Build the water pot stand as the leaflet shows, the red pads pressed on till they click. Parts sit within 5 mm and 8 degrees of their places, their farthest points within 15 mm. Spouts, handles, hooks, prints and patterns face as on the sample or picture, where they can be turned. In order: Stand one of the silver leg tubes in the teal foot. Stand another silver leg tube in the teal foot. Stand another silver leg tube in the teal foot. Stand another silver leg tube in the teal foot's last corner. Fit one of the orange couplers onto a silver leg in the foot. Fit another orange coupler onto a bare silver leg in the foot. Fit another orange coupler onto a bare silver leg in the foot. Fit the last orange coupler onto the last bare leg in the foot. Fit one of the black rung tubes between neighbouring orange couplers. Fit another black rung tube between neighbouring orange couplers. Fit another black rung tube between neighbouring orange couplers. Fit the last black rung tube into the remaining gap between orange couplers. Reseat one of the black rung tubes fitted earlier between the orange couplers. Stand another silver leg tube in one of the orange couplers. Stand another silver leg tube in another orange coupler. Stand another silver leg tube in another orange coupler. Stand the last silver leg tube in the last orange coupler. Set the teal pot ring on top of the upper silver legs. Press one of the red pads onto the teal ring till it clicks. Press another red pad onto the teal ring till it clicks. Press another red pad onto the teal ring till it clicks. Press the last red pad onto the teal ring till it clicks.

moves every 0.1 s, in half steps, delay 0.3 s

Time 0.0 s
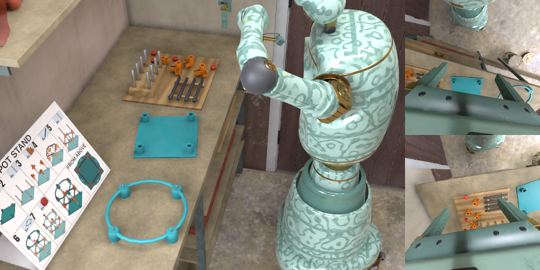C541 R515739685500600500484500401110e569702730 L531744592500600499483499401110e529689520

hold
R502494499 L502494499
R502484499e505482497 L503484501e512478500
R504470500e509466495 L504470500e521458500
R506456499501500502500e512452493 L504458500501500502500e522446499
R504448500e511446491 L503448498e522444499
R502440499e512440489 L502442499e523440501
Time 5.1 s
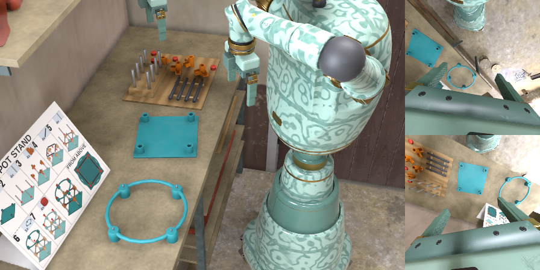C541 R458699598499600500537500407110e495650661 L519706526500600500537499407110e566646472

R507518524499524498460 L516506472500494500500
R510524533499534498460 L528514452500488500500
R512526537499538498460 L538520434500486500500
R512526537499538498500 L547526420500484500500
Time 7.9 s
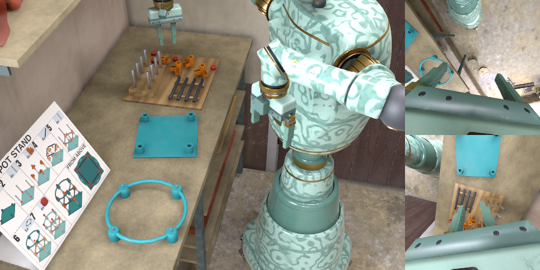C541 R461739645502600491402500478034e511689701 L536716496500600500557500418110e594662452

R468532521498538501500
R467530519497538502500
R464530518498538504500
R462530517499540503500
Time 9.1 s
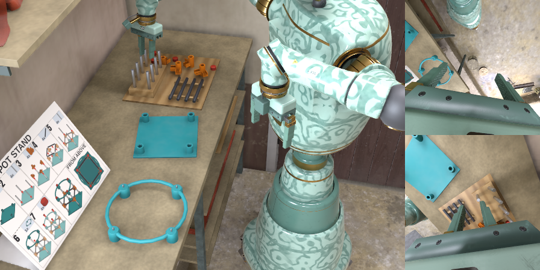C541 R439759657491599490419499559034e507691699 L536716496500600500557500418110e594662452

R462528515499538503500
R462528515498538501500
R464528514498538501500
R471528514498534501500
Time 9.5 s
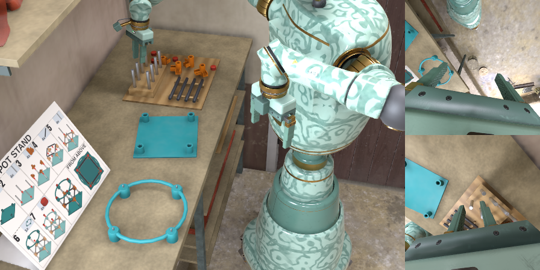C541 R431765660487599491438499579034e502692695 L536716496500600500557500418110e594662452

R480524509498526501500
R489514504499516503500
R495506503
R499502503500502500500
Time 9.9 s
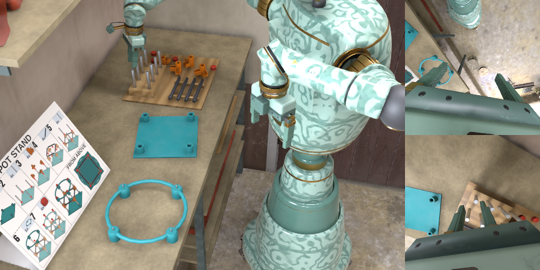C541 R424771663485599493460500592034e497693691 L536716496500600500557500418110e594662452

hold
hold
R502498499
hold
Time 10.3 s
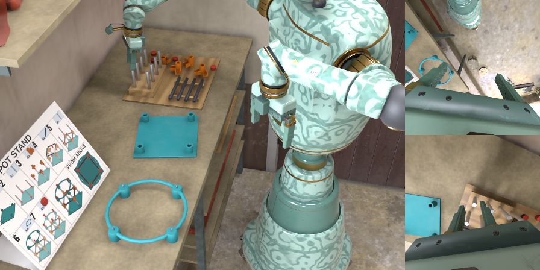C541 R423773664484599494465500594034e496694690 L536716496500600500557500418110e594662452

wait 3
R501508502
R503520505501500502500
R503530505
R503534505
R501534502
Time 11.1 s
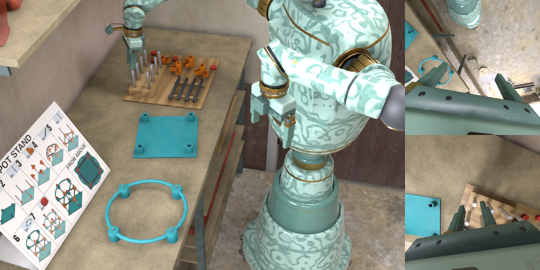C541 R423773664484599494465500594034e496694690 L536716496500600500557500418110e594662452

R501534502
R500528500
R500522500
hold
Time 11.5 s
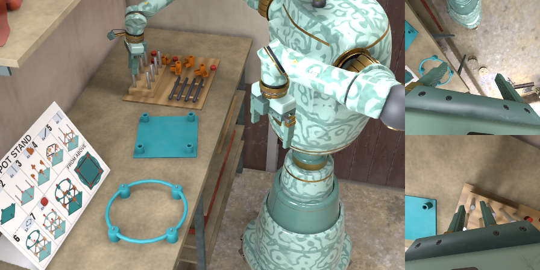C541 R424780665484598494465500594034e496696689 L536716496500600500557500418110e594662452

hold
hold
R501500502500500500466
hold
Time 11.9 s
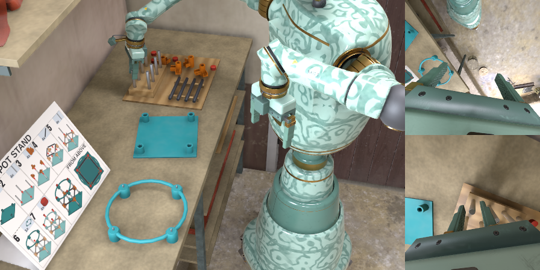C541 R424785665484598494465500594034e494698688 L536716496500600500557500418110e594662452

hold
hold
R502490499
R502474499
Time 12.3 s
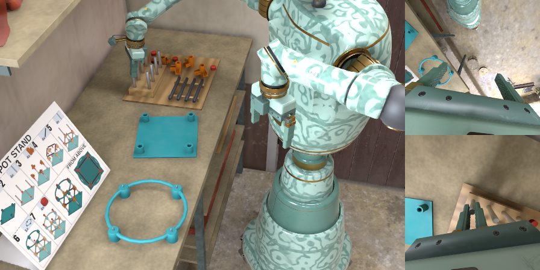C541 R423785665483598494465500594011e495698688 L536716496500600500557500418110e594662452

R500456500
R502442499
R505442481
R511454450
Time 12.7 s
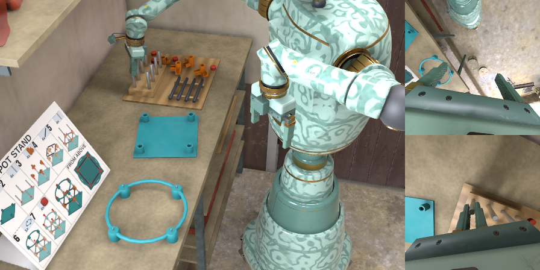C541 R424782665483598494465500594011e495698689 L536716496500600500557500418110e594662452

R516470419
R522488398
R523502388
R524506385e463488455
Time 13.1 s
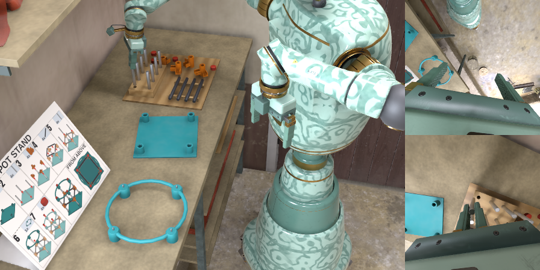C541 R425771658483598494465500594011e497694690 L536716496500600500557499418110e594662452

R523504388
R523504388
R523506388
R523504388
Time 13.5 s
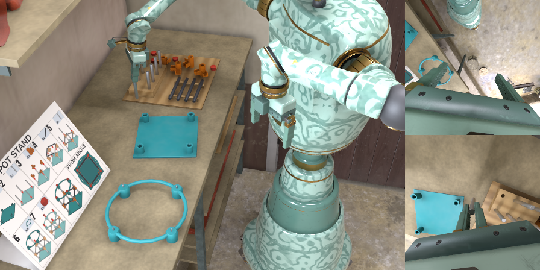C541 R429772635483598494465499594011e491692684 L536716496500600500557499418110e594662452

R523502388
R523504388
R523504390
R523504395
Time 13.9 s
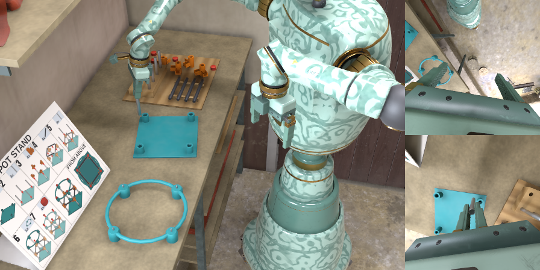C541 R434773611483598494465500594011e483691671 L536716496500600500557499418110e594662452

R518502411
R513502442
R507502468
R504500486
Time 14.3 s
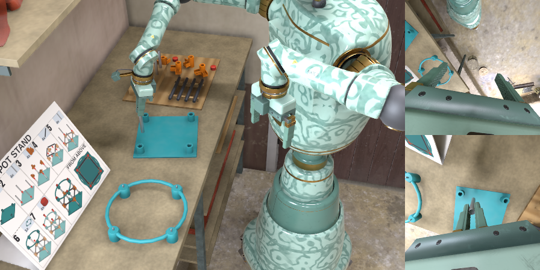C541 R438774589483598494465500594011e477693655 L536716496500600500557499418110e594662452

R501498495
hold
hold
hold
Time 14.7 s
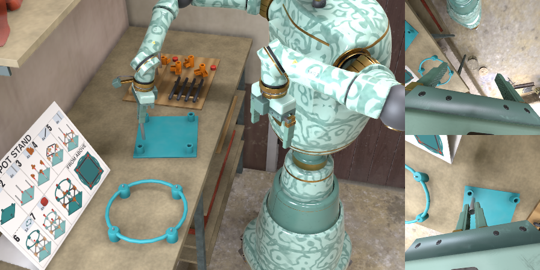C541 R440774582483598494465500594011e475693648 L536716496500600500557500418110e594662452

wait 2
R494504494
R488508486
R485514481501500502500
R484518484
R490518490
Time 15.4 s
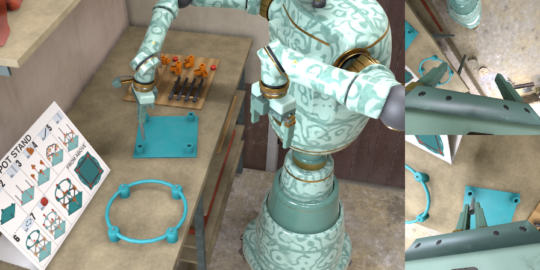C541 R439774582483598494465500594011e475694648 L536716496500600500557500418110e594662452

R496512498
R500512500
R501514502
R503516501
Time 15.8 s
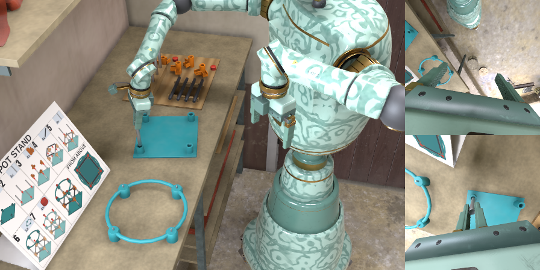C541 R436778579483598494465499594011e474696643 L536716496500600500557500418110e594662452

R501522502
R501526502
R501530502
R501530502e500510491
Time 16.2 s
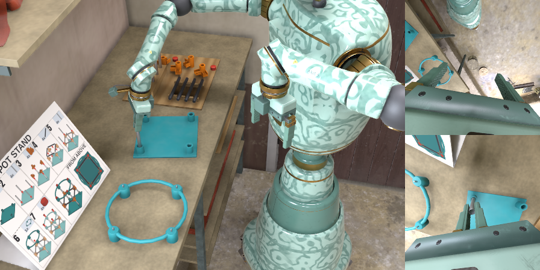C541 R436780578482598494465499594011e474698642 L537716496500600500557500418110e594662452

R500528500
R498526501
R498524501
R501522502
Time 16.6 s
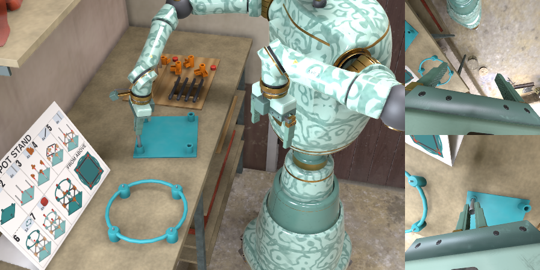C541 R436784579482598494465499594011e474700641 L537716496500600500557500418110e594662452

hold
R501520502
hold
R501516502
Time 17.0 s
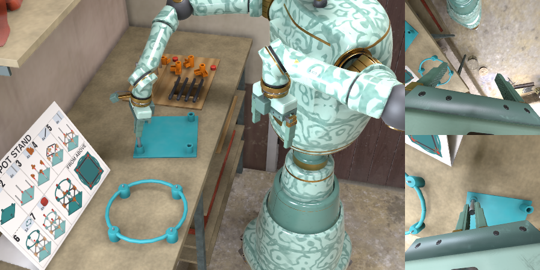C541 R436786578482598494465499594012e474701640 L537716496500600500557500418110e594662452

R501508502
R504498502
R504496502
R504496502501500497522
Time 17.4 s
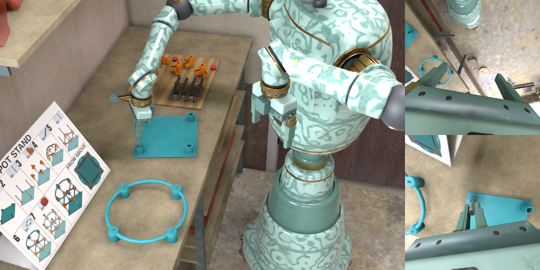C541 R436786578482598494465499594011e474701640 L537716496500600500557500418110e594663452

hold
R503496501500500500500
hold
R498498501
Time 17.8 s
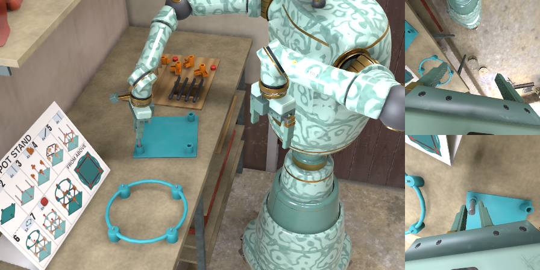C541 R436786579483598494465500594033e474700641 L536716496500600500557500418110e594663452

R500484500
R500466500
R501448502
R502442508
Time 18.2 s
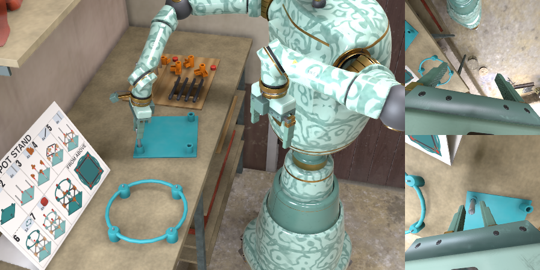C541 R436786579483598494465500594033e474700641 L536716496500600500557500418110e594662452

R501448538
R502462572
R502478600
R503494611
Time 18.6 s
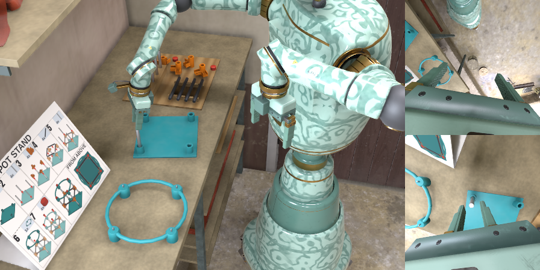C541 R436775580482598494465500594033e475695643 L536716496500600500557500418110e594662452

R505502614
R503502611
R502502612
R503504614501500497500
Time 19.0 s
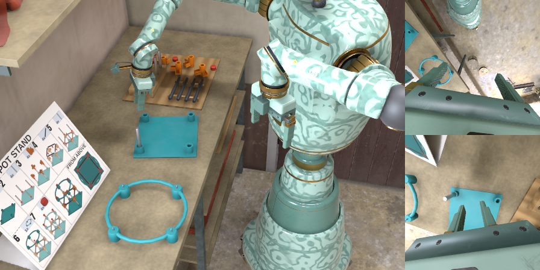C541 R437772601482598494465500594033e479691661 L536716496500600500557500418110e594663452

R504502615e549500573
R503502614e553500569
R503502611
R503502614
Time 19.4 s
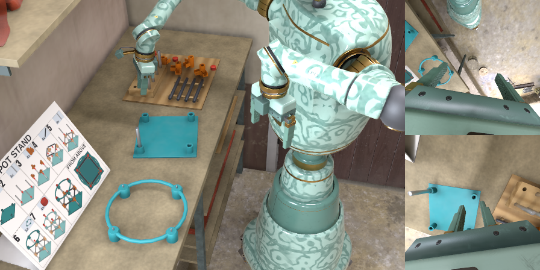C541 R437772624483598494465500594033e487692679 L536716496500600500557500418110e594663452

R503502606
R502504596
R500508569
R501510543
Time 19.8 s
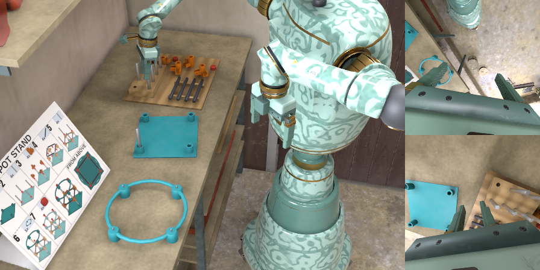C541 R438772648484598494465500594033e499693692 L536716496500600500557500418110e594662452

R500506521
R500502509
hold
hold
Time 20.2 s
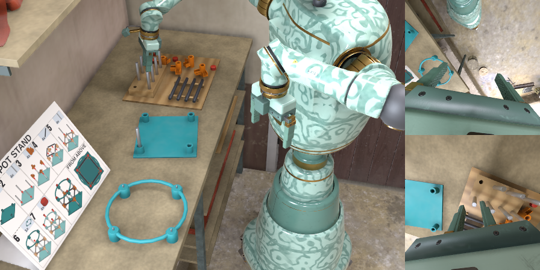C541 R438774661484598494465500594033e506695698 L536716496500600500557500418110e594662452

hold
R500512500
R500526500
R500538500
R500540500
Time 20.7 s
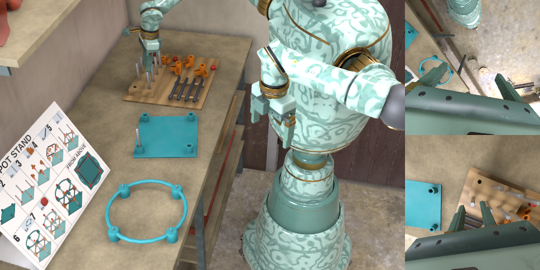C541 R438774661484599494465500594033e506695699 L536716496500600500557500418110e594662452

R500536500
R500528500
R500516500
hold
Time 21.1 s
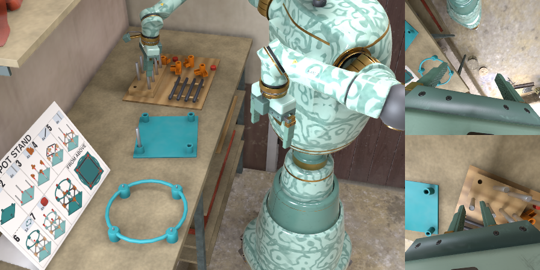C541 R438781661484599494465500594033e504696697 L536716496500600500557500418110e594662452

R500500500
R500498500498500501466
hold
R501498502500500500500
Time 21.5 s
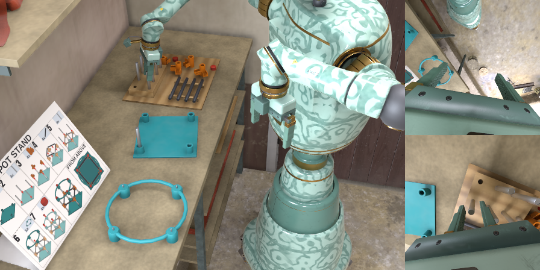C541 R438785661484599494465500594033e503697696 L536716496500600500557500418110e594662452

hold
R500498500
R500486500
R500470500
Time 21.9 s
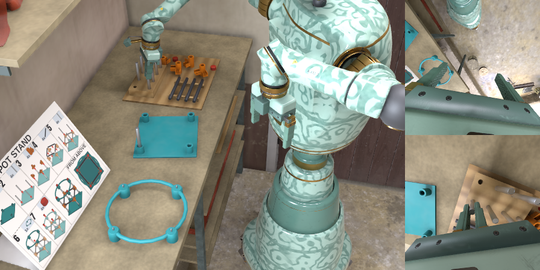C541 R438785662484598494465500594011e503697696 L536716496500600500557500418110e594662452

R503456501
R503450498
R502448483
R502452462
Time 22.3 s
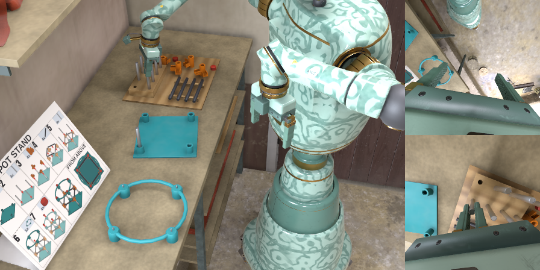C541 R438781661484598494465500594011e504697697 L536716496500600500557500418110e594662452

R502472435
R502496411
R504508399
R504510399
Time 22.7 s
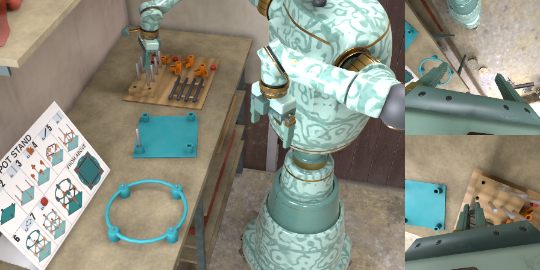C541 R438771656483598494465500594011e506695698 L536716496500600500557500418110e594662452

R505510407
R505508419
R503506441e470496464
R503502464e483496478
